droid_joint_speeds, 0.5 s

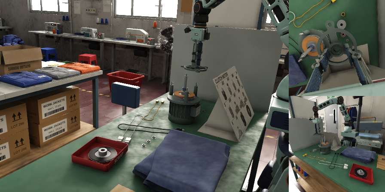R joints 13 30 -18 88 10 63 -33, 507 -236 285, 0 0 -100, -1 -100 0, 47. Torso joints 439. Base. Camera 64 1067 520, 48 -82 -31, -86 -51 5

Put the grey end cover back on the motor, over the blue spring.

[-0.38, -0.24, 0.06, 0.25, -0.10, -0.03, 0.45, 0.73, 0.000, 0.000, 0.000, 0.000]
